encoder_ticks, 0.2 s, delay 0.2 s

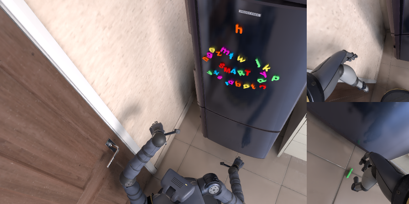R joints -33 23 15 91 -7 -37 60, 263 -516 43, 3 -3 -100, 64 -77 4, 27, tips 16 18 107, 16 77 109, 6 43 74, -10 40 66, -22 39 59. L joints 159 0 -92 55 118 -106 58, 370 -50 938, 0 0 -100, -100 0 0, 96, tips 15 12 123, 21 -106 124, 4 -106 125, -13 -107 122, -28 -104 102. Torso joints 145. Camera -251 -124 2397, 50 4 -87, -28 -94 -20
1668,2306,2224,3085,1970,1630,2727,27,16,18,107,16,77,109,6,43,74,-10,40,66,-22,39,59,3859,2050,1001,2672,3392,836,2712,96,15,12,123,21,-106,124,4,-106,125,-13,-107,122,-28,-104,102,145

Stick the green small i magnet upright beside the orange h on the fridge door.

1714,2258,2237,3057,1931,1590,2753,34,15,14,110,15,80,111,6,43,73,-10,40,66,-22,39,59,3859,2050,1001,2672,3392,836,2712,96,15,12,123,21,-106,124,4,-106,125,-13,-107,122,-28,-104,102,145
